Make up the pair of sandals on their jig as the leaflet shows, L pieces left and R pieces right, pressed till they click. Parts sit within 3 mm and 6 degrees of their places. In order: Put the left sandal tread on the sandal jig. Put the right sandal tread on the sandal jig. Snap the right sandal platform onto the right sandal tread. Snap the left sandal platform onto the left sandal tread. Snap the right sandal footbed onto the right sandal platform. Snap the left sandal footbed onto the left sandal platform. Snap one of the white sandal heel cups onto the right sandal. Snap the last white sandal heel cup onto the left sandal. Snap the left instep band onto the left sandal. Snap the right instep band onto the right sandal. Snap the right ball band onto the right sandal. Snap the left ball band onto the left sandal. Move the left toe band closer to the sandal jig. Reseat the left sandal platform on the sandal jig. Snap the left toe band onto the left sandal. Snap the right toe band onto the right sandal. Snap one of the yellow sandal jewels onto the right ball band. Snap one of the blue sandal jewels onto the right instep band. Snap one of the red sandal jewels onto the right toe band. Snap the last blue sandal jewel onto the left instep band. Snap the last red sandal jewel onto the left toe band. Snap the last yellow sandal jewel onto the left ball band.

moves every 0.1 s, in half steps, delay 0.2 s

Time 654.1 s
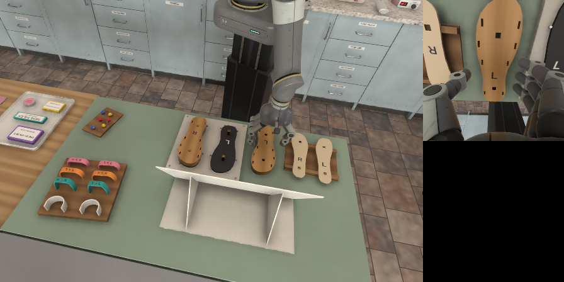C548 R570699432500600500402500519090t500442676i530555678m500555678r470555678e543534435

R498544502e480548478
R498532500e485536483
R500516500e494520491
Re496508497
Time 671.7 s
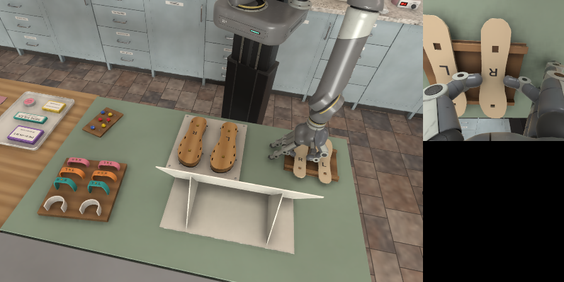C548 R601708420500600500403500523037t500468658i530608671m500528660r470608670e603545453

R442468494502452500500
R435476491502444500500
R434484493500444500500
R434488494500446500500
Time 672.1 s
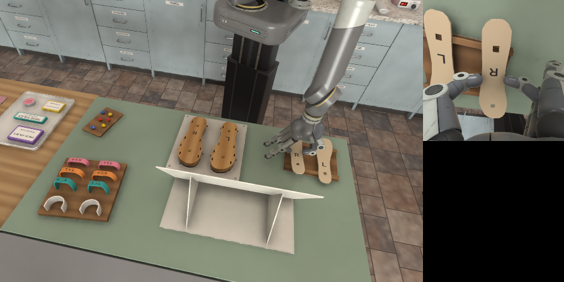C548 R591700419500600500400500495037t500468658i530608671m500528660r470608670e591536449

R434492494502446500500
R434494493502446500500
R434494493500446500500
R433494496500446500500
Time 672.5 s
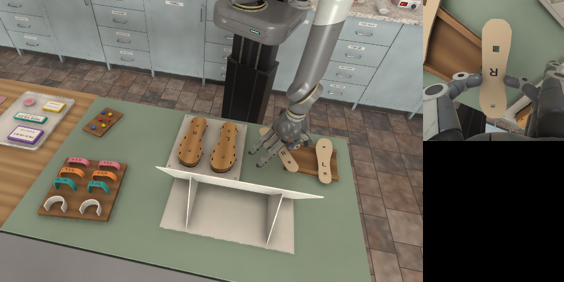C548 R576698417500600500412500453037t500468658i530608671m500528660r470608670e575533442

R435496499500446502500
R436496501500446502500
R436494503500446500500
R436494505500446500500
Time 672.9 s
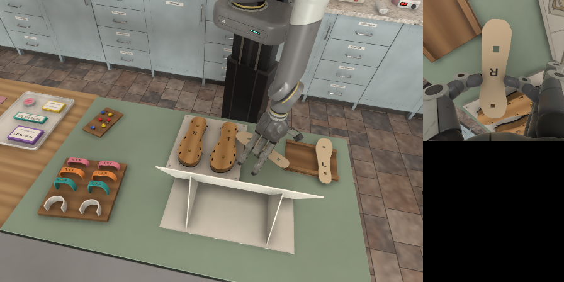C548 R562697416499600499439499420037t500468658i530608671m500528660r470608670e561531439

R435496509500446500500
R438496512500446500500
R438494512500446500500
R438494516500446500500
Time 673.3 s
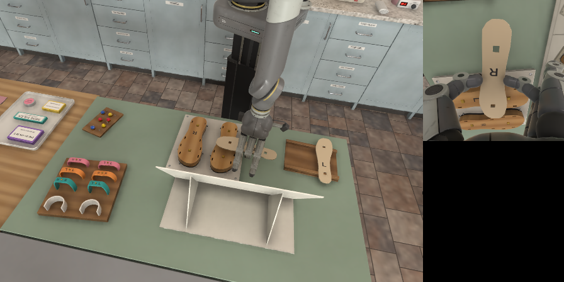C548 R549696418500600499473499404037t500468658i530608671m500528660r470608670e549530438

R439496518500446500500
R439496520500446500500
R438496524500446500500
R439496526500446500500
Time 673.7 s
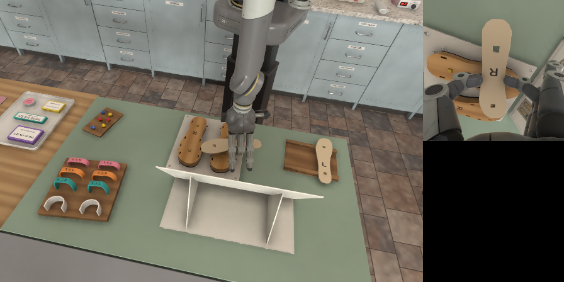C548 R534695422501600498522498402037t500468658i530608671m500528660r470608670e532528440

R439496526500446500500
R441496529500446500500
R441498529500446500500
R441500529500446500500
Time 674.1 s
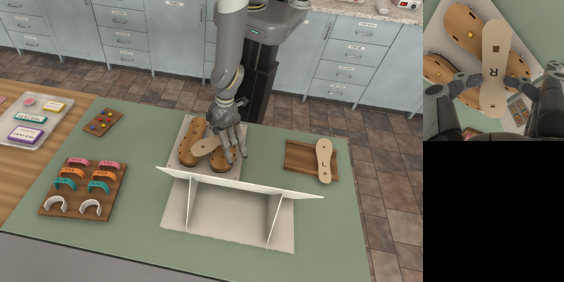C548 R520694427502600498561498421037t500468658i530608671m500528660r470608670e518527444

R439502528500446500500
R441508529500446500500
R443516527500448500500
R457524520500462500500
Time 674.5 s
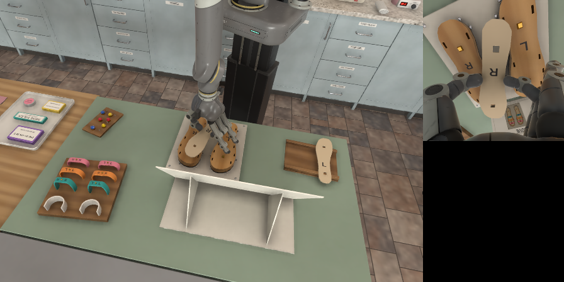C548 R507694434502600499589497454037t500468658i530608671m500528660r470608670e504527450

R475528513500478500500
R489518506500490500500
hold
hold
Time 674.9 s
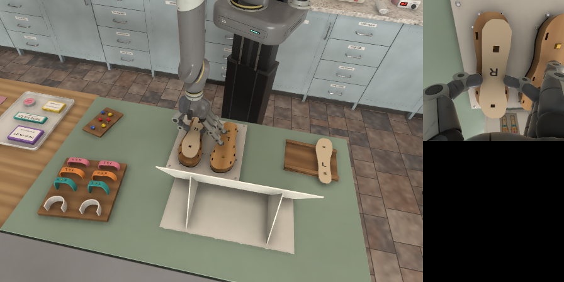C548 R499699438503600500598497479037t500468658i530608671m500528660r470608670e497532450

hold
R502504500500498498500
R500508502501498496500
R498510502501500496500
